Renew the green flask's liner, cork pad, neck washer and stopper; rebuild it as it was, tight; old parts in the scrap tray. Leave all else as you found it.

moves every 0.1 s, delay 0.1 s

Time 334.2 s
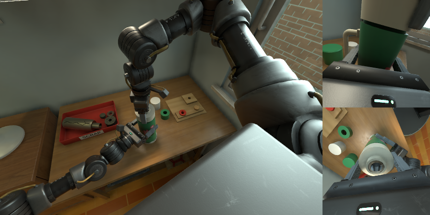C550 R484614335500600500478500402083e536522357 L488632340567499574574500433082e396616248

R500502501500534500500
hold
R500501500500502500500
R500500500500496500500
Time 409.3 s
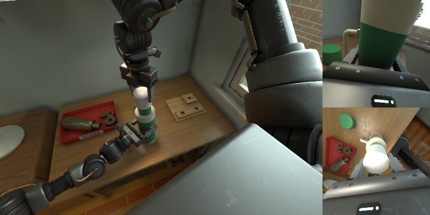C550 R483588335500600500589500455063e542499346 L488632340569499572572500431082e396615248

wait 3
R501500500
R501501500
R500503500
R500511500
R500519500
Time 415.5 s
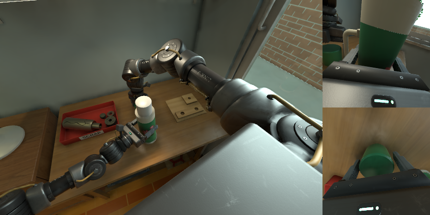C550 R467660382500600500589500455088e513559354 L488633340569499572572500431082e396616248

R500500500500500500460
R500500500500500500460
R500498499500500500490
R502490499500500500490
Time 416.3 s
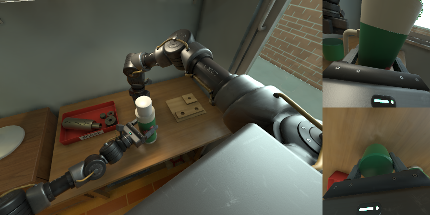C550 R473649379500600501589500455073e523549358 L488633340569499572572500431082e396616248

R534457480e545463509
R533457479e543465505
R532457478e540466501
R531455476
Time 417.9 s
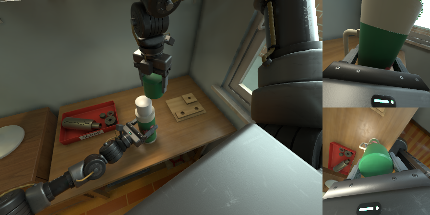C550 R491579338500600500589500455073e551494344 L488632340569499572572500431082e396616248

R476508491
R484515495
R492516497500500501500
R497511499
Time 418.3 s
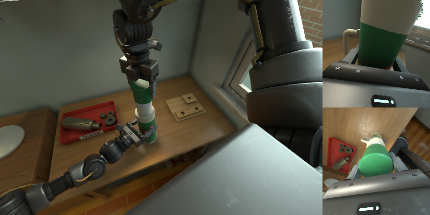C550 R484584335500600500589500455073e543497345 L488632340569499572572500431082e396616248

hold
hold
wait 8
R500500499
R500501499
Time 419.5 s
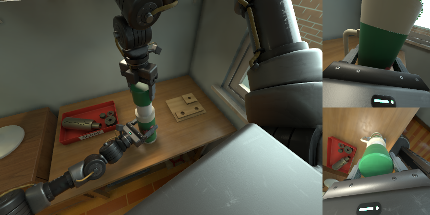C550 R483585335500600500589500455073e543497345 L488632340569499572572500431082e396616248

hold
R500503500
R500509500
R500517500
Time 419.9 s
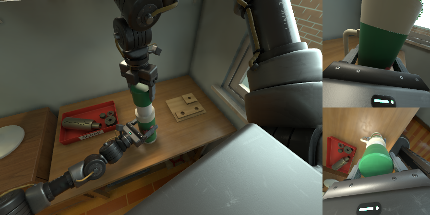C550 R483587335500600500589500455073e542499346 L488632340569499572572500431082e396616248

R500523500
R500527500
R500527500e493514507
R501523500
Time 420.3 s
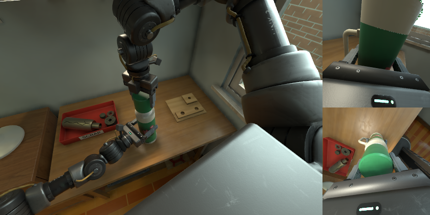C550 R483598335500600500589500455073e539505349 L488632340569499572572500431082e396616248

R501516499
R500511499
R500509500
R500510500
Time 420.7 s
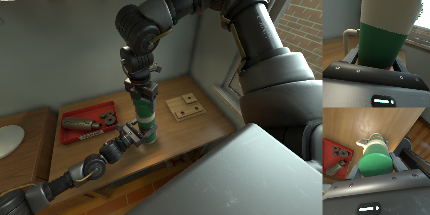C550 R483603335500600500589500455073e538507351 L488632340569499572572500431082e396616248

R500512500
R500515500
hold
R501516500
hold
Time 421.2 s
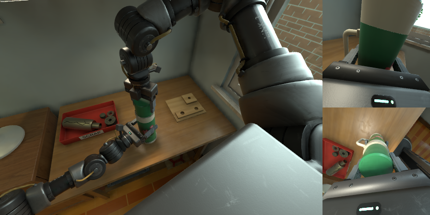C550 R483603336500600501589501455073e537508352 L488632341569499572572500431082e396616248

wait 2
R501509500
R501503500
R500501500
R500500500
hold
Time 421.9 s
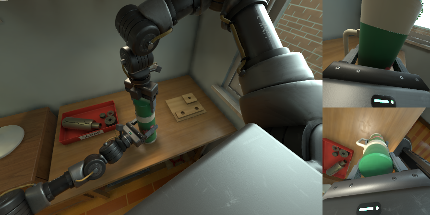C550 R484602335500600500589500455073e538508351 L488632340569499572572500431082e396615248

R500499500
hold
hold
hold
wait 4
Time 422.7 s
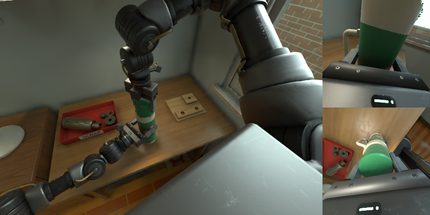C550 R484602335500600500589500455073e538508351 L488632340569499572572500431082e396615248

R500500499
R500501499500500500515
hold
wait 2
R500498500 L500500500500500500520
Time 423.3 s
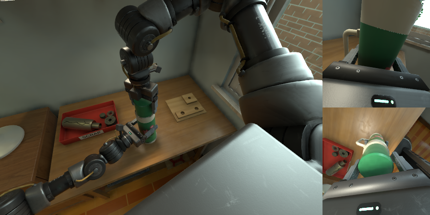C550 R484603335500600500589500455088e538508351 L488632340569499572572500431082e396615248

R500491500
R501482500
R502473500
R505468501e514479490
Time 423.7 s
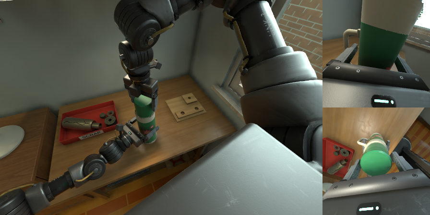C550 R484596335500600500589500455088e540504349 L488632340569499572572500431102e396615248

R513470503e520480490
R522476504 L499500498
R532479507 L494500493
R540481509 L487500485
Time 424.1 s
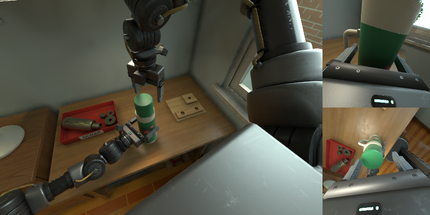C550 R492585337500600500589500455088e552497346 L487632339569499572572500431102e395615247

R542483509 L477499474
R539484507 L469498466
R529487505e532496492 L463496461
R519492504 L463494459
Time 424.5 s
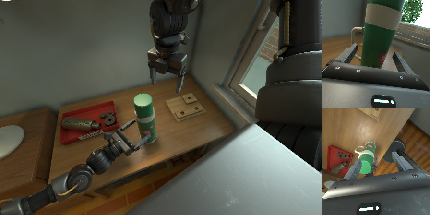C550 R508578341499600500589501455088e569496344 L475631326569500573573500431102e382613234

R509496502 L465491461
R503499501 L468491466
L476492475
L484495482e487489483
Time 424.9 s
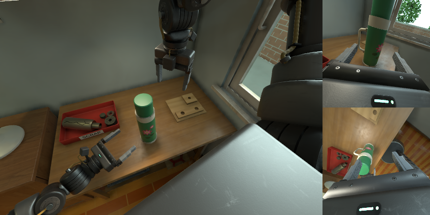C550 R511577341500600500589500455088e572496343 L462628311569500573573500431102e372608219

L493497491
hold
hold
hold
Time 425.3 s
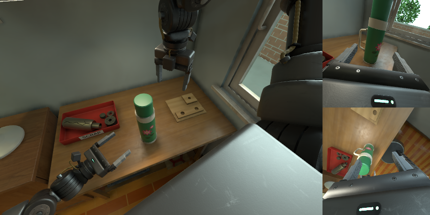C550 R510578341500600500589500455088e572496343 L460627309569499572572500431102e370606217

hold
hold
hold
L500500500
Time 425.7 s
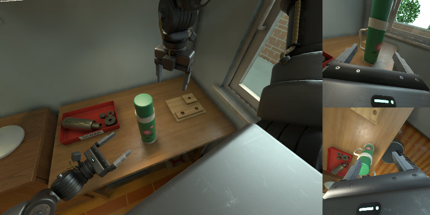C550 R510578341500600500589500455088e572496343 L460627309569499572572500431102e370606217

hold
hold
hold
hold
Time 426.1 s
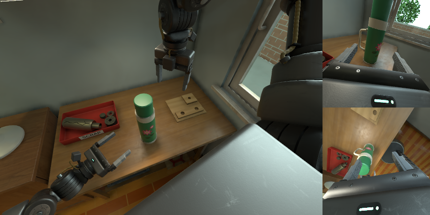C550 R510578341500600500589500455088e572496343 L460627309569499572572500431102e370606217

done
